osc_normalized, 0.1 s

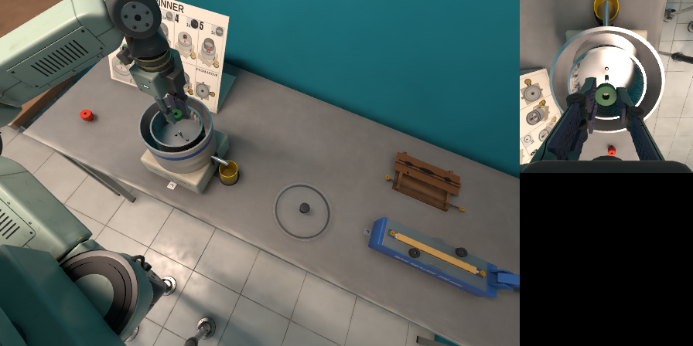R 548 223 247, 0 -1 -100, -96 -27 0, 24. Base. Camera 377 -144 726, 35 22 -91, 65 -76 7

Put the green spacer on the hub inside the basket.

[-0.009, 0.013, -0.080, 0.002, 0.005, 0.020, 0.72, 0.000, 0.000, 0.000]
